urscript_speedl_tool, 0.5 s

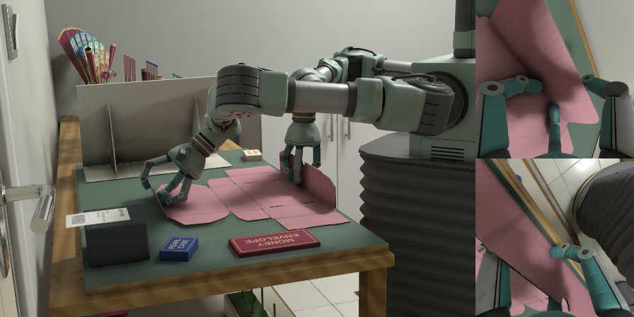R 147 409 1496, -6 100 -3, 68 2 -74, 28, tips 0 -34 145, -1 0 137, -26 15 146. L -213 402 1368, -71 67 -20, -65 -74 -19, 44, tips 0 31 134, 26 -15 133, -26 -15 132. Base. Camera 439, -1 23 97, 100 4 0

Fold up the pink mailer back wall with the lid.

speedl(in_tool([0.000, 0.000, 0.000, 0.00, 0.00, 0.00]), a=5) # right
rq_move(200) # right
set_thumb([0.000, 0.000, 0.000]) # right
set_index([0.000, 0.000, 0.000]) # right
set_middle([0.000, 0.000, 0.000]) # right
speedl(in_tool([0.000, 0.031, -0.049, 0.38, 0.01, 0.00]), a=5) # left
rq_move(177) # left
set_thumb([0.000, -0.001, -0.002]) # left
set_index([0.003, 0.001, 0.001]) # left
set_middle([0.000, 0.000, 0.000]) # left
set_base([0.000, 0.000, 0.000])
